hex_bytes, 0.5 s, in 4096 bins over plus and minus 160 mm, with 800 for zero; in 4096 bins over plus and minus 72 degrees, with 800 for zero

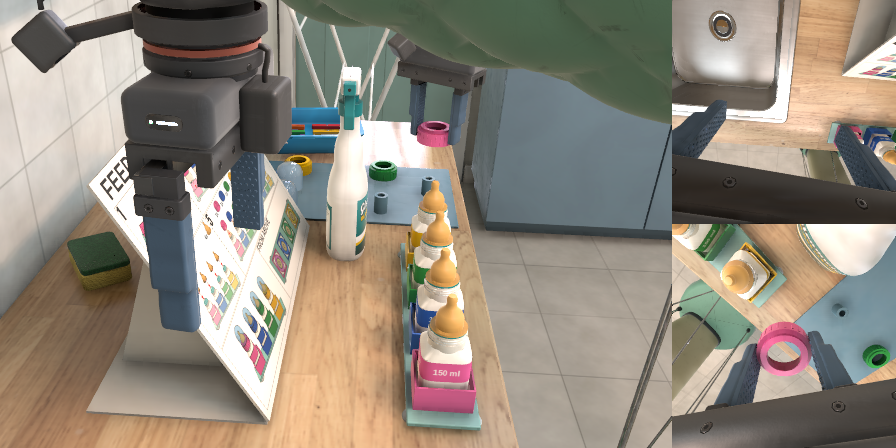R 148 342 915, 0 100 0, -82 0 58, 48. L -69 223 369, 0 100 0, 20 0 98, 110. Base. Camera 1430, 1 48 88, 100 -2 0

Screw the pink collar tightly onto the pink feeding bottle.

D4254C8027FC7F678BA338027FA804800800800000800800800
